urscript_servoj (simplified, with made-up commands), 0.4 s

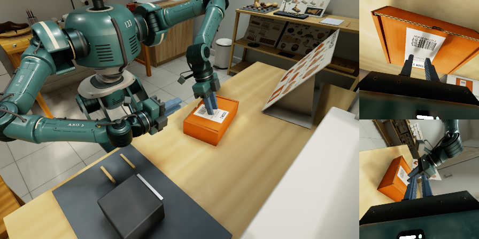R joints 71 43 -83 93 -12 42 3, 481 -6 956, -3 100 -4, 14 4 99, 14. L joints 116 28 -122 101 -92 66 89, 521 134 885, 33 9 -94, -28 96 -1, 30. Torso joints 299. Base. Camera 887 -353 1339, -57 51 -64, 67 74 -1
right: servoj([1.2383, 0.7562, -1.4475, 1.6200, -0.2036, 0.7355, 0.0478])
right: rq_move(222)
left: servoj([2.0192, 0.4830, -2.1246, 1.7707, -1.6056, 1.1477, 1.5493])
left: rq_move(186)
set_torso([0.299])
set_base([0.000, 0.000, 0.0000])

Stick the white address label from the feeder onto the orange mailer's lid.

right: servoj([1.2375, 0.7550, -1.4472, 1.6188, -0.2035, 0.7358, 0.0469])
left: servoj([2.0238, 0.4890, -2.1276, 1.8929, -1.6536, 1.1502, 1.6744])
set_base([0.000, 0.000, 0.0002])
